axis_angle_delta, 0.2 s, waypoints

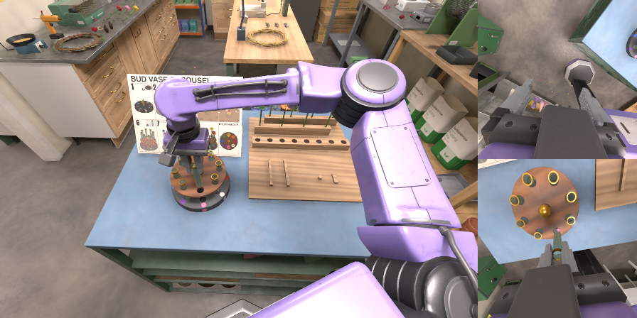R 485 -51 196, -1 -1 -100, -42 -91 1, 19. L 375 454 442, 0 0 -100, 0 -100 0, 94. Base. Head -23 50. Camera 122 -28 635, 60 -25 -76, -38 -92 0

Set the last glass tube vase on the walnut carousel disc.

right position: -0.1 0.2 -1.0; rotation: 0.78 -0.58 0.22 0.3; gripper: 1.4
left position: 0.0 -0.1 0.0
base: 0.0 0.0 0.0
